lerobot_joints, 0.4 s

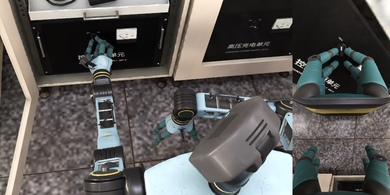R joints 52 21 -79 109 55 -98 -8, 347 -10 334, 0 0 -100, 0 100 0, 112, tips 19 -66 131, 19 66 131, -19 66 131, -19 -66 131. L joints 28 -4 4 48 -4 14 134, 732 217 362, 100 1 0, 1 -71 71, 13, tips 19 15 131, 19 -14 131, -19 -14 131, -19 14 131. Torso joints 205. Camera -155 244 1517, 48 -13 -87, -14 -99 7
{"right_j1.pos": 51.6, "right_j2.pos": 20.7, "right_j3.pos": -78.8, "right_j4.pos": 109.0, "right_j5.pos": 54.9, "right_j6.pos": -97.6, "right_j7.pos": -7.7, "right_grip.pos": 100, "right_thumb_x.pos": 18.6, "right_thumb_y.pos": -65.8, "right_thumb_z.pos": 131.2, "right_index_x.pos": 18.6, "right_index_y.pos": 65.7, "right_index_z.pos": 131.2, "right_middle_x.pos": -18.6, "right_middle_y.pos": 65.7, "right_middle_z.pos": 131.2, "right_ring_x.pos": -18.6, "right_ring_y.pos": -65.7, "right_ring_z.pos": 131.2, "left_j1.pos": 27.9, "left_j2.pos": -4.2, "left_j3.pos": 3.8, "left_j4.pos": 48.0, "left_j5.pos": -4.1, "left_j6.pos": 14.3, "left_j7.pos": 133.5, "left_grip.pos": 11, "left_thumb_x.pos": 18.6, "left_thumb_y.pos": 14.6, "left_thumb_z.pos": 130.7, "left_index_x.pos": 18.6, "left_index_y.pos": -14.3, "left_index_z.pos": 131.1, "left_middle_x.pos": -18.6, "left_middle_y.pos": -14.3, "left_middle_z.pos": 131.1, "left_ring_x.pos": -18.6, "left_ring_y.pos": 14.3, "left_ring_z.pos": 131.1, "t1.pos": 205.1}

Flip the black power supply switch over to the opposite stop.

{"right_j1.pos": 51.6, "right_j2.pos": 20.7, "right_j3.pos": -78.7, "right_j4.pos": 109.0, "right_j5.pos": 54.9, "right_j6.pos": -97.5, "right_j7.pos": -7.8, "right_grip.pos": 100, "right_thumb_x.pos": 18.6, "right_thumb_y.pos": -65.8, "right_thumb_z.pos": 131.2, "right_index_x.pos": 18.6, "right_index_y.pos": 65.7, "right_index_z.pos": 131.2, "right_middle_x.pos": -18.6, "right_middle_y.pos": 65.7, "right_middle_z.pos": 131.2, "right_ring_x.pos": -18.6, "right_ring_y.pos": -65.7, "right_ring_z.pos": 131.2, "left_j1.pos": 29.8, "left_j2.pos": -4.1, "left_j3.pos": 4.0, "left_j4.pos": 45.4, "left_j5.pos": -4.0, "left_j6.pos": 14.8, "left_j7.pos": 133.3, "left_grip.pos": 0, "left_thumb_x.pos": 18.6, "left_thumb_y.pos": 6.3, "left_thumb_z.pos": 128.2, "left_index_x.pos": 18.6, "left_index_y.pos": -0.6, "left_index_z.pos": 126.3, "left_middle_x.pos": -18.6, "left_middle_y.pos": -0.7, "left_middle_z.pos": 126.2, "left_ring_x.pos": -18.6, "left_ring_y.pos": 0.6, "left_ring_z.pos": 126.1, "t1.pos": 205.1}
